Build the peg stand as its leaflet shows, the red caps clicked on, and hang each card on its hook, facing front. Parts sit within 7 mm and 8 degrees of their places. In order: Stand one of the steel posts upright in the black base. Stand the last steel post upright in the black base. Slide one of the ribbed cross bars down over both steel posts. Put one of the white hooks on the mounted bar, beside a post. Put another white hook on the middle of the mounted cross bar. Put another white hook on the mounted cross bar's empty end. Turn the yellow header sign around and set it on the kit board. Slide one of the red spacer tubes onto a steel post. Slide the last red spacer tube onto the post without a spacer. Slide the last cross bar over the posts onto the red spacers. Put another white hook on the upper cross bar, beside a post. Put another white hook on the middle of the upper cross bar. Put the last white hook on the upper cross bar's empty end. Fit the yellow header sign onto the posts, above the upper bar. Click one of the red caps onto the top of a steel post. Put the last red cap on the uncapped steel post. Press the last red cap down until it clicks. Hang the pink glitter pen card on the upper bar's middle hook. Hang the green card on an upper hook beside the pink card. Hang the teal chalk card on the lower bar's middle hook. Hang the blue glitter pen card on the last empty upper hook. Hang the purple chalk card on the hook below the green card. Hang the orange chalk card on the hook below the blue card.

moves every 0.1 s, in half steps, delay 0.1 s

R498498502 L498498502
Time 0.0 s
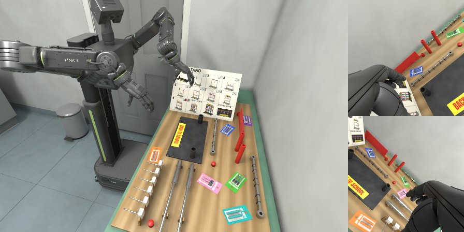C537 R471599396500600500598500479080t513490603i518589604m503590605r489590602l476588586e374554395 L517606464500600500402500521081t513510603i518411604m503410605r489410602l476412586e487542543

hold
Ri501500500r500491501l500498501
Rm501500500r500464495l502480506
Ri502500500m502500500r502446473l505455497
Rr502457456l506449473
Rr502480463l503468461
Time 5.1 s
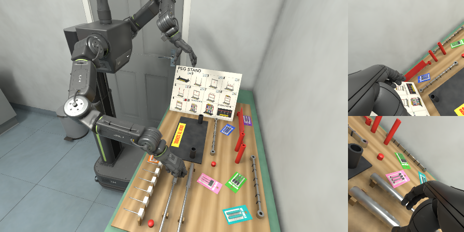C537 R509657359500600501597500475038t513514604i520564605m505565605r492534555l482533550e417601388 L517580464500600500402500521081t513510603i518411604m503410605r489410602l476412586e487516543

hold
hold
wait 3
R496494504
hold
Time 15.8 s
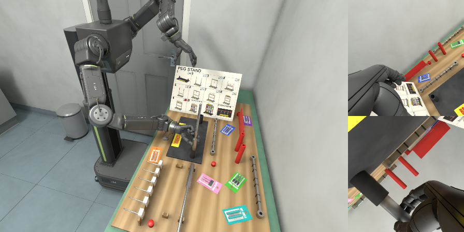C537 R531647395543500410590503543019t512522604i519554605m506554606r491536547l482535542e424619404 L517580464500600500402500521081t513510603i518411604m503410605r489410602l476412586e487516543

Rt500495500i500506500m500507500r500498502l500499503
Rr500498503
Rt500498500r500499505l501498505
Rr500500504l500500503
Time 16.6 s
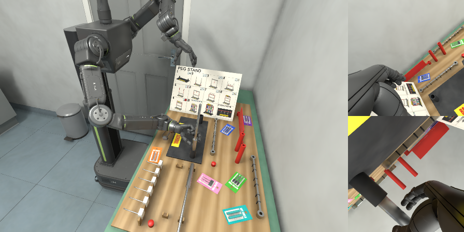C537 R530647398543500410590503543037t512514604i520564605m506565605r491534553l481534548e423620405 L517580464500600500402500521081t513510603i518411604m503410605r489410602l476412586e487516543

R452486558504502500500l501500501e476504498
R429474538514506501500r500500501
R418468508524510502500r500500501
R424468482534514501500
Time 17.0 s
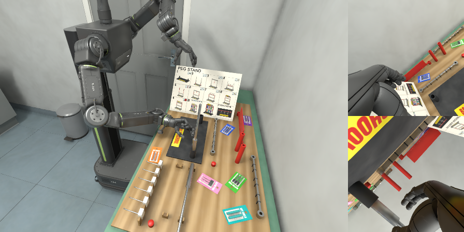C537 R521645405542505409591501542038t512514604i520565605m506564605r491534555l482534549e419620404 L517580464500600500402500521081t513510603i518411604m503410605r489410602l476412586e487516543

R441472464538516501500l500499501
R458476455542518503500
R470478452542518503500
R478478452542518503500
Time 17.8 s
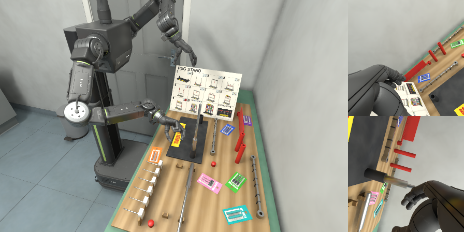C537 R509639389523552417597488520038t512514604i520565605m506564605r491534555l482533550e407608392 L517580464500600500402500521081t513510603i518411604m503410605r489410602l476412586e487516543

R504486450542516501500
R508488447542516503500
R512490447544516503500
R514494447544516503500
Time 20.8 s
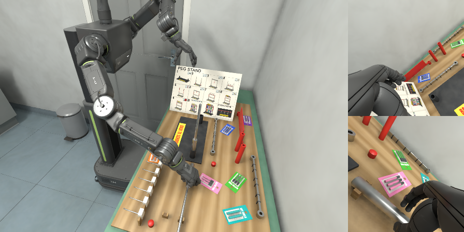C537 R523666355500600500597500475027t513520604i520560605m506560605r491534555l482533550e439604398 L517580464500600500402500521081t513510603i518411604m503410605r489410602l476412586e487516543

hold
hold
Rt500504500i499497500m500498500
Rt500506500i499495500m500496500
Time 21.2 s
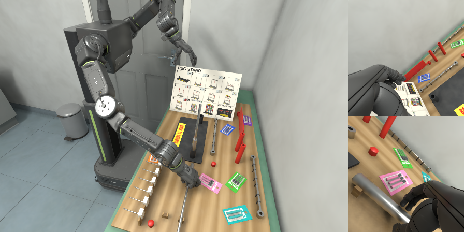C537 R523667355500600500597500475030t513518605i520561605m506561605r491534556l482533550e439604398 L517580464500600500402500521081t513510603i518411604m503410605r489410602l476412586e487516543

Rt500506500m500496500
Rt500505500i500495500m500496500
Rt500505500i500495500m500496500
Rt500500499i500495500m500496500
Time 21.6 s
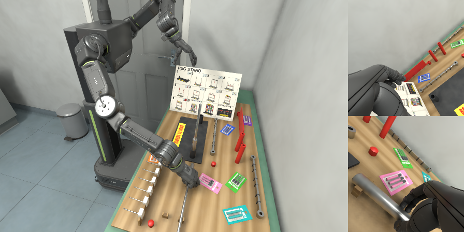C537 R523667355500600500597500475020t513524605i520556605m506557605r491534556l482533550e439604398 L517580464500600500402500521081t513510603i518411604m503410605r489410602l476412586e487516543

Ri500499500m500496500
Rt500502499i500499499m499500500
Rt501511498i500496499m500498499r500500499l500500499
Rt501518496i499492498m500495498r500500497l500500498
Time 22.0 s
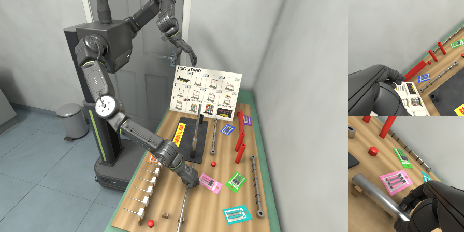C537 R524667355500600500597500475018t513524604i520554605m505554605r491534556l482533550e439604398 L517580464500600500402500521081t513510603i518411604m503410605r489410602l476412586e487516543

Rt502522493i499490497m500492497l501500498
Rt502520493i498489496m499491496l501500498
Ri498488496r500500498l501501498
Rr500500498
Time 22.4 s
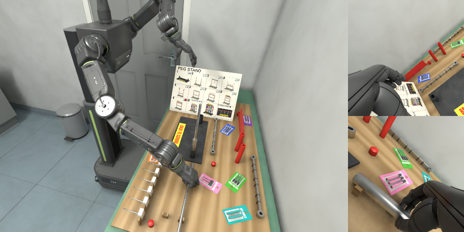C537 R523667355500600500597500475014t513527605i520554605m505554605r491534553l482533548e439604398 L517580464500600500402500521081t513510603i518411604m503410605r489410602l476412586e487516543

Rr500500498l500500498
hold
Rr500500498l500500498
R496488504
R496474504
R494456504498498498500r500501498l500501498
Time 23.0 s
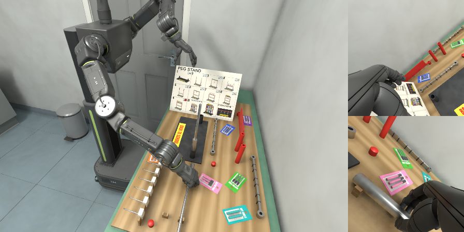C537 R523667355500600500597500475014t513526605i520553605m505554605r492534550l482533545e438604398 L517580464500600500402500521081t513510603i518411604m503410605r489410602l476412586e487516543

R491446511491494493500 L496498504
R482440523481488487500
R469442540475482484500
R460446557469476482500r500501499l500501500
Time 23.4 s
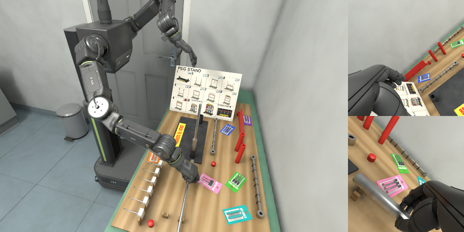C537 R523659356503600495597496478014t513526605i520553605m505554605r492535548l482534543e432604394 L517580464500600500402500521081t513510603i518411604m503410605r489410602l476412586e487516543

R455450574466474481500
R456452584466474479500
R459452589466474479500
R463454593466474479500
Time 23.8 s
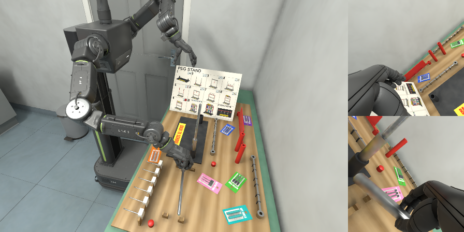C537 R515650368518595475598480496014t513526605i520553605m505554605r492535547l482535543e409603389 L517580464500600500402500521081t513510603i518411604m503410605r489410602l476412586e487516543

R467456595466474481500
R473458598466476481500
R477458598464476481500
R484458600464476481500
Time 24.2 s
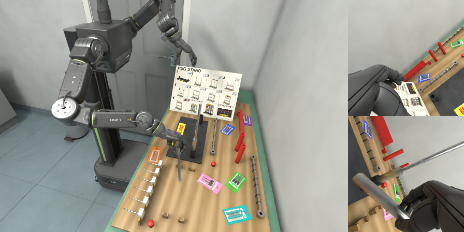C537 R511642383534585460594470515014t513526605i520553605m505554605r492536547l482535543e399605390 L517580464500600500402500521081t513510603i518411604m503410605r489410602l476412586e487516543

R490458599462476481500
R496460601462476481500
R502462600462476481500
R508464602462476481500
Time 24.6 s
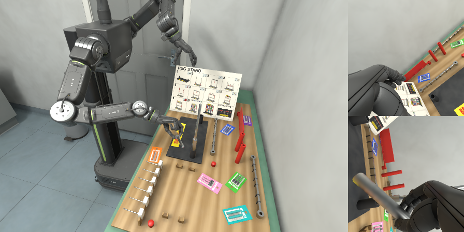C537 R510635399549570449587465535014t513526605i520553605m505554605r492536547l482535543e396612395 L517580464500600500402500521081t513510603i518411604m503410605r489410602l476412586e487516543

R516466603463476483500t501519493r500501499
R524468604463478483500
R530470606463476483500
R538470607463476483500e551534532
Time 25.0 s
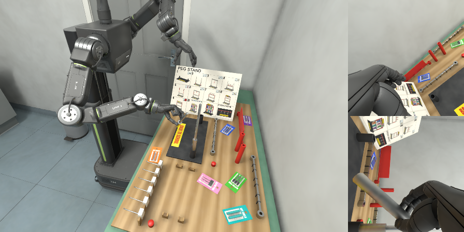C537 R513630414561555443579466552014t513526605i520553605m505554605r492536547l482535543e398617400 L517580464500600500402500521081t513510603i518411604m503410605r489410602l476412586e487516543

R544472607463476483500
R552476606463476485500
R560480606463474485500
R568484605463474487500
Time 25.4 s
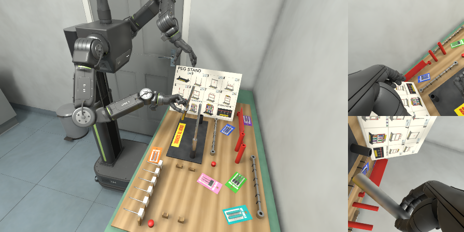C537 R522624434575533442566474570014t513526605i520553605m505554605r492536547l482535543e411625408 L517580464500600500402500521081t513510603i518411604m503410605r489410602l476412586e487516543

R576490603461474487500
R582496600463474487500
R586504596463474487500
R581516584465476489500
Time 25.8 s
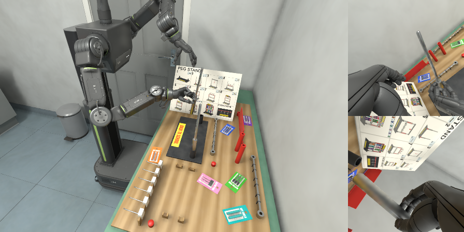C537 R534623449583516447555485582014t513526605i520553605m505554605r492536547l482535543e422627414 L517580464500600500402500521081t513510603i518411604m503410605r489410602l476412586e487516543

R567530565469478490500
R545538543477482494500
R522542522
R507534510
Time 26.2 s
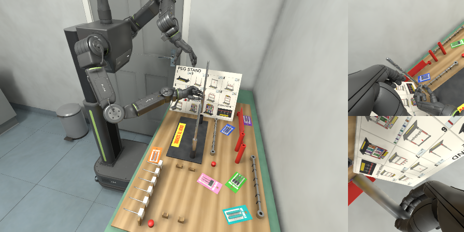C537 R546626462590501456544498590014t513526605i520553605m505554605r492536547l482535543e433628422 L517580464500600500402500521081t513510603i518411604m503410605r489410602l476412586e487515543

R500522502498498500500
Rt500519493m500492497
hold
hold
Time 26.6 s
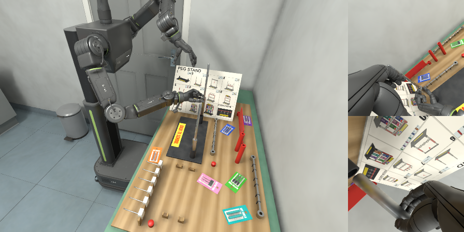C537 R547631463591500459541500591014t513526605i520553605m505554605r492536547l482535543e433629424 L517580464500600500402500521081t513510603i518411604m503410605r489410602l476412586e487515543

hold
hold
hold
R496498500502500500500
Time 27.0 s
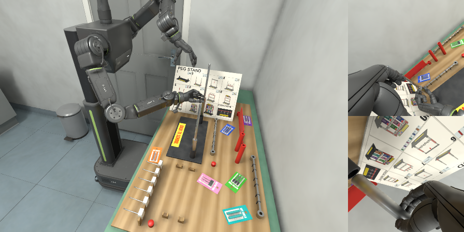C537 R548631463591500459541500591014t512526605i520553605m505554605r492536547l482535543e433629424 L517580464500600500402500521081t513510603i518411604m503410605r489410602l476412586e487515543

R496502500504500500500
R496504500
hold
R498500502
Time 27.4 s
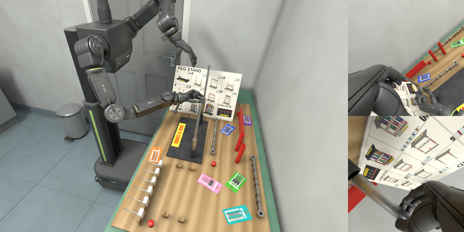C537 R547631463591501459541498591014t512526605i520553605m505554605r492536547l482535543e432630425 L517580464500600500402500521081t513510603i518411604m503410605r489410602l476412586e487515543

R498500502
R498500502
R498502502
R498502502
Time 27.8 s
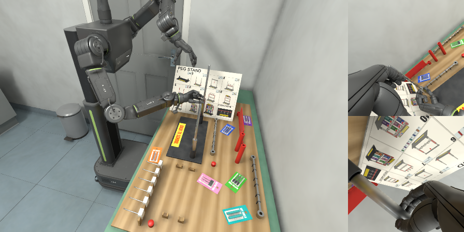C537 R547632463591501459541498591014t512526605i520553605m505554605r492536547l482535543e431630426 L517580464500600500402500521081t513510603i518411604m503410605r489410602l476412586e487515543

R498506502
R496508502
R496512502
R498512502
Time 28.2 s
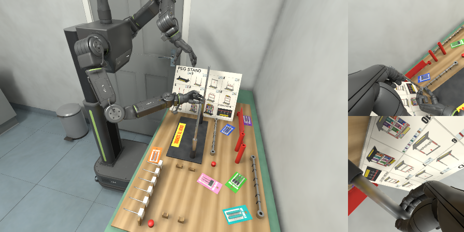C537 R547633463591501459541498591014t512526605i520553605m505554605r492536547l482535543e431631427 L517580464500600500402500521081t513510603i518411604m503410605r489410602l476412586e487515543

R498512502
R498508502
hold
hold
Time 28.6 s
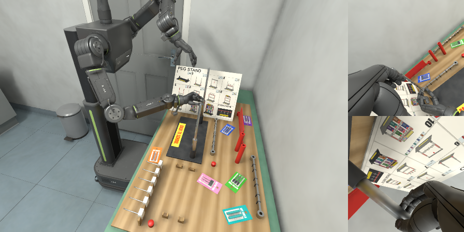C537 R547635463591501459541498591014t512526605i520553605m505554605r492536547l482535543e430632429 L517580464500600500402500521081t513510603i518411604m503410605r489410602l476412586e487515543

hold
hold
R498512502
R498528502502500500500
R498544502
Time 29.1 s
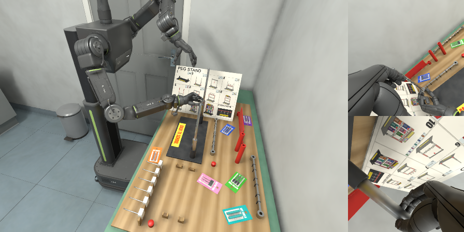C537 R547637463591501459541498591014t512526605i520553605m505554605r492536547l482535543e429633431 L517580464500600500402500521081t513510603i518411604m503410605r489410602l476412586e487515543

R498550502
R498544502t502519493i498488496
R496532502
R496516502
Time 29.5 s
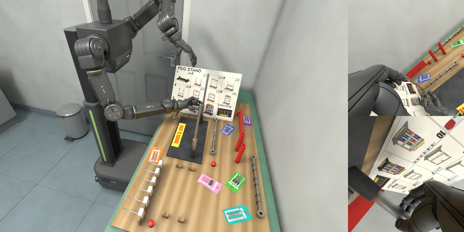C537 R547644463591501459541497591014t512526605i520553605m505554605r492536547l482535543e426636440 L517580464500600500402500521081t513510603i518411604m503410605r489410602l476412586e487515543

hold
hold
hold
hold
Li501500500r500507501l500501501
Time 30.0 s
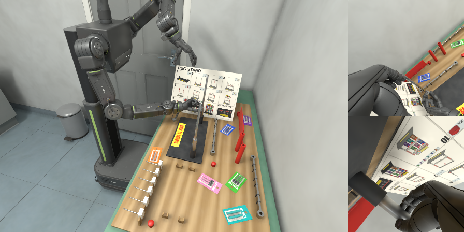C537 R547646463591501459541497591014t512526605i519553605m505554605r492536547l482535543e426637443 L517580464500600500402500521081t513510603i518411604m503410605r489410602l476412586e487516543

Lm501500500r500532497l501517506
Li502500500m502500500r501553476l505544499
Lr502546460l506553476
Lr501523459l504535460
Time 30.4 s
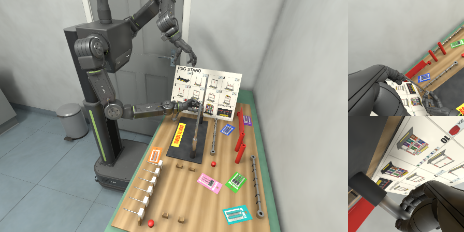C537 R547646463591501459541497591014t512526605i519553605m505554605r492536547l482535543e426637443 L517580464500600500402500521081t513510603i520411604m505410605r491462581l481456585e487516543

hold
Lr500500493l500500485
Lr501500498l501500498
Rt502510497i499494498m500495498 Lr501500498l501500498
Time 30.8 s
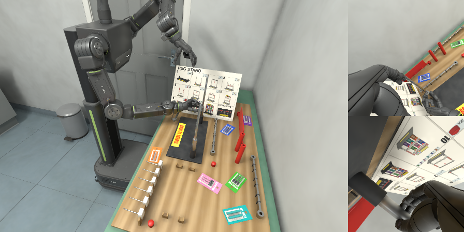C537 R547646463591501459541497591015t512526605i519553605m505554605r492536547l482535543e426637443 L517580464500600500402500521081t513511603i520411604m505410605r492466557l483468552e487516543

Rt501500500i500499500m500499500
Rt500499500i500501500m500501500
Rt500499500i500502500m500502500 Ll500500499
Rt500499500i500503500m500503500
Rt500498500i500503500m500503500
Rt500494500i500505500m500505500r500499503l500499502
Rm500503500
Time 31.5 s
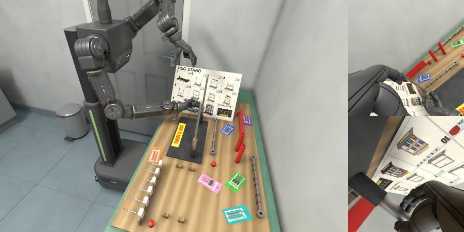C537 R547646463591501459541497591023t512522605i519558606m505558605r492536547l481535543e425637443 L517580464500600500402500521081t513511603i520411604m505410605r492466556l482468550e487516543

Rt501497500r500498506l501498504
Rr500499504l500499502
R490500505t501496500i501504500m500504500 L498488502t500495501i500508501m500506500
R479498510m500505500r500500502l500500501 L498470502t500489501i500514501m500511500
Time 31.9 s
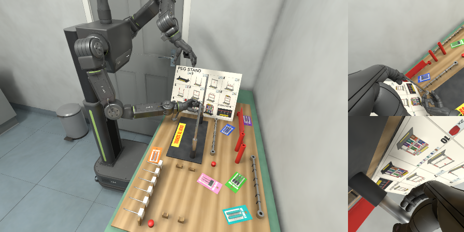C537 R547646463591501459541497591029t513519605i519561606m505560605r492534552l482533547e425637443 L517580464500600500402500521081t513510603i520411604m505411605r492466556l482468550e487516543

R459498519t500496500 L502444504498500500500t500489501i500514501m500512500
R440494527502500500500r500500502 L507420508496502500500t500487500i500511500m500512500
R426486530510500501500l500500501 L519402515494502500500t500488500i500511500m500512500
R420476526522500502500l500500501 L536392521492504499500t500488500i500510500m500512500e493486535
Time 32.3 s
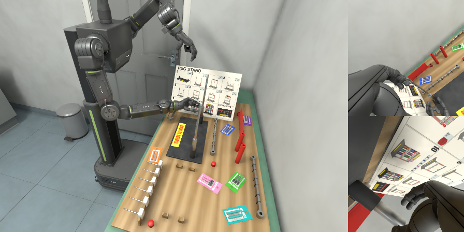C537 R540646466591502459541497591037t513514605i520564606m505565605r492534554l482533548e421638442 L518570465500600499402500521057t513496605i520428606m505425605r492466556l482468550e486514545

R425468514534498503500l501499502 L556398530488506499500t500488500i500511500m500512500e499494542
R434466501542498503500r500499501 L577412540486508499500t500489500i500505500m500507500e510506549
R447466490544498503500l500500501 L592438549482508501500t500497500i500505500m500505500e522520554
R459470483544500505500l500500501 L605468556482508499500t500497500m500504500
